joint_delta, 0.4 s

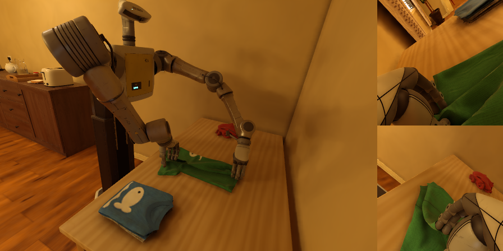R joints 90 64 -140 126 20 3 33, 422 -182 838, 0 0 -100, -8 100 0, 49, tips 13 19 134, 24 83 135, 6 83 135, -11 84 131. L joints 81 18 -130 47 12 33 81, 718 -28 780, 0 -2 -100, -17 99 -2, 17, tips 17 -38 132, 24 -70 134, 6 -73 134, -11 -72 131. Torso joints 742. Base. Camera 777 -768 1313, -37 84 -39, 90 43 8

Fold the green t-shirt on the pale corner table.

Rt500500500i500500500m500500500r500500500 L499504502506498497498483t502479493i499514496m500511498r500506500 B500500500
